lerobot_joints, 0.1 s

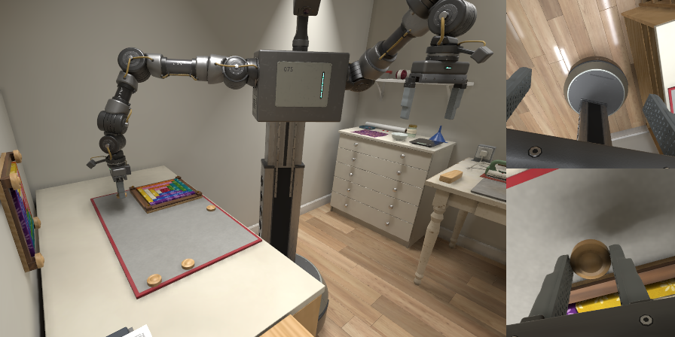R joints 23 97 -85 87 -29 9 -31, 170 -723 82, 0 0 -100, -90 -44 0, 37. L joints 129 12 -127 79 -72 43 151, 588 183 469, 0 0 -100, 0 -100 0, 110. Torso joints 859. Base. Camera 1198 -325 562, -93 12 -35, 12 99 3
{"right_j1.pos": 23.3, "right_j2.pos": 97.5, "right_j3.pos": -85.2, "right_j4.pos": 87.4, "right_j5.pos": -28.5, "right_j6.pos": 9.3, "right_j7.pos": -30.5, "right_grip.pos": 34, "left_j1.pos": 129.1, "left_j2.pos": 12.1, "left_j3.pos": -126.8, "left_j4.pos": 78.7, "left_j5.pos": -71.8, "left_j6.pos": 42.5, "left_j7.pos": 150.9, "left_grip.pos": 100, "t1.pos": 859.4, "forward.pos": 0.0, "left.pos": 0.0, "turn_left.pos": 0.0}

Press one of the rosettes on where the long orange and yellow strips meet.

{"right_j1.pos": 24.3, "right_j2.pos": 100.7, "right_j3.pos": -97.7, "right_j4.pos": 90.0, "right_j5.pos": -17.0, "right_j6.pos": 9.7, "right_j7.pos": -30.7, "right_grip.pos": 0, "left_j1.pos": 129.1, "left_j2.pos": 12.3, "left_j3.pos": -126.7, "left_j4.pos": 79.0, "left_j5.pos": -71.7, "left_j6.pos": 42.3, "left_j7.pos": 151.1, "left_grip.pos": 100, "t1.pos": 860.2, "forward.pos": 0.0, "left.pos": 0.0, "turn_left.pos": 0.0}
